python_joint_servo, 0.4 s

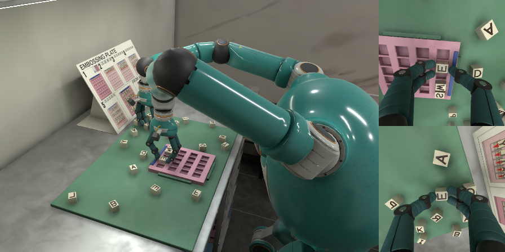R joints 116 40 -92 62 105 -81 68, 620 -104 41, 0 0 -100, 92 -39 0, 19, tips 0 -19 145, 12 17 147, -12 18 147. L joints 139 47 -119 104 -62 58 68, 469 81 48, -2 2 -100, 100 3 -2, 25, tips 0 22 145, 12 -20 147, -12 -20 147. Torso joints 418. Base. Camera 160 813 635, 25 -82 -51, -94 -33 6
right.servo_j([2.019, 0.704, -1.606, 1.088, 1.833, -1.406, 1.179])
right.gripper.move(0.019)
right.move_thumb(0.000, -0.019, 0.145)
right.move_index(0.012, 0.017, 0.147)
right.move_middle(-0.012, 0.018, 0.147)
left.servo_j([2.430, 0.828, -2.085, 1.810, -1.076, 1.010, 1.194])
left.gripper.move(0.025)
left.move_thumb(0.000, 0.022, 0.145)
left.move_index(0.012, -0.020, 0.147)
left.move_middle(-0.012, -0.020, 0.147)
torso.move(0.418)
base.move(0.000, 0.000, 0.000)

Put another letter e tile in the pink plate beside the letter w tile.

right.servo_j([2.057, 0.721, -1.581, 1.107, 1.844, -1.454, 1.186])
right.gripper.move(0.004)
right.move_thumb(0.000, -0.008, 0.142)
right.move_index(0.012, 0.008, 0.144)
right.move_middle(-0.012, 0.009, 0.144)
left.servo_j([2.453, 0.825, -1.993, 1.862, -1.085, 1.071, 0.971])
left.gripper.move(0.026)
left.move_index(0.012, -0.021, 0.147)
left.move_middle(-0.012, -0.021, 0.147)
